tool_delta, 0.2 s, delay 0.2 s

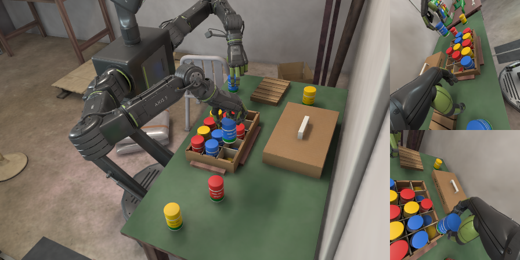R 40 629 768, 1 100 0, 98 -1 22, 40, tips 15 19 124, 24 74 125, 6 74 125, -10 43 56, -22 41 51. L 89 702 1134, 0 100 -1, -4 1 100, 56, tips 15 -11 124, 24 -82 125, 6 -82 126, -10 -40 66, -21 -39 60. Base. Camera 821, -7 65 76, 99 10 0

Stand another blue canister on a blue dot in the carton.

R583559509500501491485t501518496i499490498m500491497r500500500l500500500 L493576505499501510501t500500500i500500500m500499500r500500500l500500499 B500500500
